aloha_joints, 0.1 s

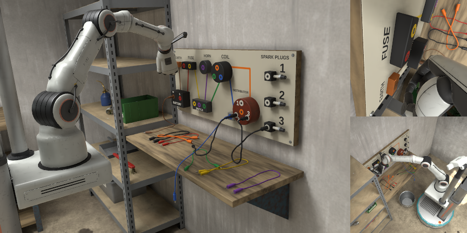R joints -27 36 67 23 47 104, 782 496 1138, 41 90 -13, 9 -18 -98, 0, tips 24 56 154, 27 74 157, 9 62 97, -14 58 86, -30 57 78. Torso joints 512. Base. Camera -118 -1049 1315, 49 83 -26, 85 -52 -7
[-0.465, 0.629, 1.174, 0.404, 0.823, 1.810, 0.00, 0.024, 0.056, 0.154, 0.027, 0.074, 0.157, 0.009, 0.062, 0.097, -0.014, 0.058, 0.086, -0.030, 0.057, 0.078, 0.512, 0.000, 0.000, 0.000]

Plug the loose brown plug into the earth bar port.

[-0.464, 0.637, 1.160, 0.399, 0.830, 1.813, 0.00, 0.024, 0.058, 0.154, 0.027, 0.073, 0.156, 0.009, 0.061, 0.097, -0.014, 0.059, 0.086, -0.030, 0.057, 0.078, 0.512, 0.000, 0.000, 0.000]
